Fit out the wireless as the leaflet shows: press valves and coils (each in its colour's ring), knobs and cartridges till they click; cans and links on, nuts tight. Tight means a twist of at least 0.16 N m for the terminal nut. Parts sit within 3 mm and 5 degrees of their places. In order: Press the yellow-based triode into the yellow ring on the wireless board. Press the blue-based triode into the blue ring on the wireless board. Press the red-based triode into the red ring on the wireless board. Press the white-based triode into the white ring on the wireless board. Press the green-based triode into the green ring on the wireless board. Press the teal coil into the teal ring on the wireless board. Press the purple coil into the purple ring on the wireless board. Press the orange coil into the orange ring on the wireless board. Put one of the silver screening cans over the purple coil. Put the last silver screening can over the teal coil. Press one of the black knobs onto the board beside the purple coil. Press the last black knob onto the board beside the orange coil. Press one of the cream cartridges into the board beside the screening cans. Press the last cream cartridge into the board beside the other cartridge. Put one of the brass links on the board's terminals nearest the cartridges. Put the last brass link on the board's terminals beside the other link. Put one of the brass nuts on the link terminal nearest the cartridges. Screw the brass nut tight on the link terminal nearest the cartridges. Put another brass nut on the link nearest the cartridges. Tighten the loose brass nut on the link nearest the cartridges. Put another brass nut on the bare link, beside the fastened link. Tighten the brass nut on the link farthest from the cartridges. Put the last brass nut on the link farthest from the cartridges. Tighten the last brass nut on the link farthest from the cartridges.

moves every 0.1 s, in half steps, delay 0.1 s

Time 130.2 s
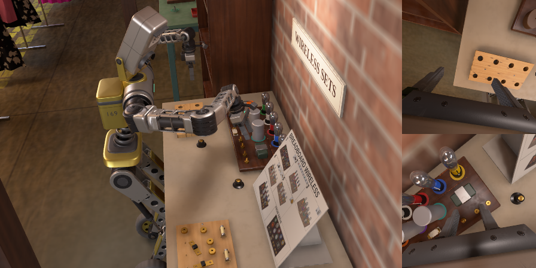C536 R526779617535593486462500408046e481717557 L464764747500600500509500400110e402727779

R464536424499536498500
R463536422499536498500
R463536425497536499500e471508461
R463536425497536499500e469508462
R466532432497534499500e469516462
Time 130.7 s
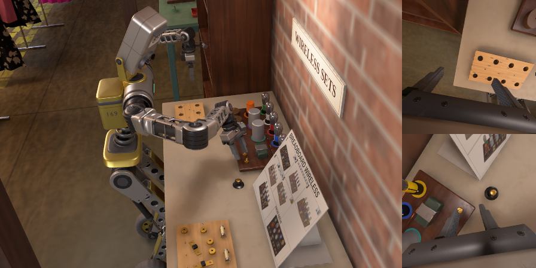C536 R516789596529592474433500426046e472721545 L464764747500600500509500400110e402728779

R469530437498530501500e472516468
R477522453500522500500
R485514472499514498500
R493508486
R498502496498502501500
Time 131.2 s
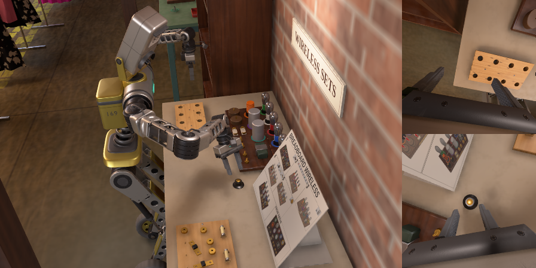C536 R509795583524591467418500442046e467724539 L464764747500600500509500400110e402727779

R500500500
hold
hold
R504510495
R509524491502500499500
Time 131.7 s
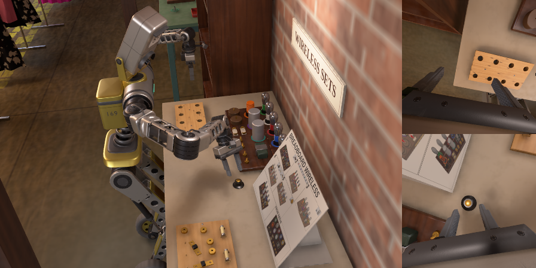C536 R510797582523591467418500443046e467724539 L464764747500600500509500400110e402727779

R510540485
R511548483
R510538485
R507524492
R503512496
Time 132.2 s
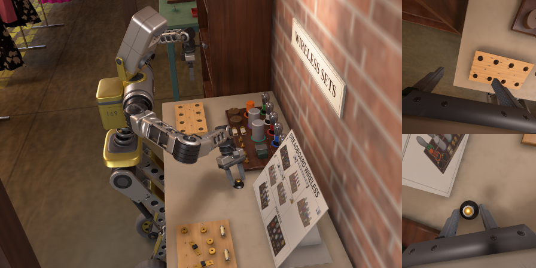C536 R513806579523592467418500443046e467728539 L464764747500600500509500400110e402727779

hold
hold
R500498500500500500472
hold
hold
